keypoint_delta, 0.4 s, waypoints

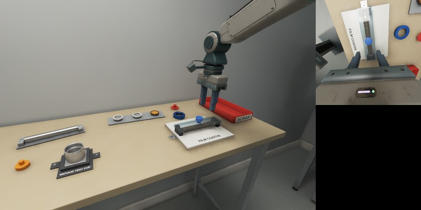R 199 217 540, 0 100 0, -35 0 94, 49. Base. Camera 339, 1 38 92, 100 -2 0

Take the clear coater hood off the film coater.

R491504500504500502497500500
